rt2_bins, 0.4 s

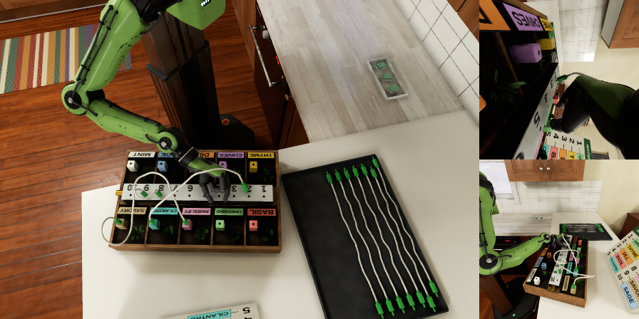R 463 -367 1041, 61 -51 -60, 71 70 13, 16, tips 15 25 124, 15 69 125, 6 43 74, -10 40 67. Base. Camera 725 -534 1934, -30 31 -90, 75 66 -2

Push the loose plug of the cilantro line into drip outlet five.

0 115 146 128 129 130 140 212 128 128 128 128 128 128 128 128 128 128 128 128 128 128 128
